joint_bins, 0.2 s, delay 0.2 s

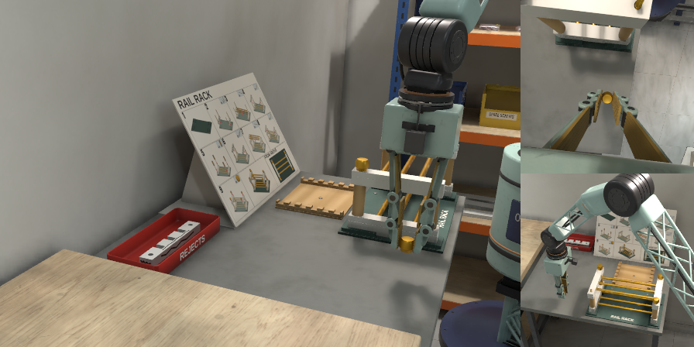R joints 0 37 100 0 42 -19, 815 -5 879, 1 0 -100, -32 95 -1, 26. Torso joints 14. Base. Camera 1700 452 1316, -69 -65 -32, -69 72 3

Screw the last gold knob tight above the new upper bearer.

129 121 133 128 130 73 21 128 128 128 128
